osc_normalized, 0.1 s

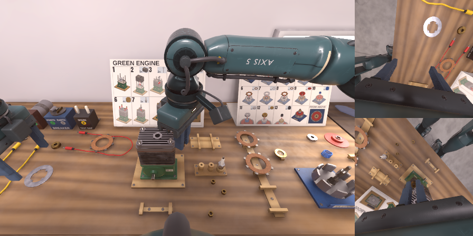R 369 -12 219, 0 0 -100, -83 56 0, 12. L 345 361 186, 0 0 -100, 100 -1 0, 84. Base. Head 0 40. Camera 114 0 507, 77 0 -64, 0 -100 0

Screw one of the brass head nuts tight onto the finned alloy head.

[0.085, 0.115, 0.012, 0.000, 0.000, 0.000, 0.87, 0.000, 0.000, 0.000, 0.000, 0.000, 0.000, -0.53, 0.000, 0.000, 0.000, 0.000, 0.000]
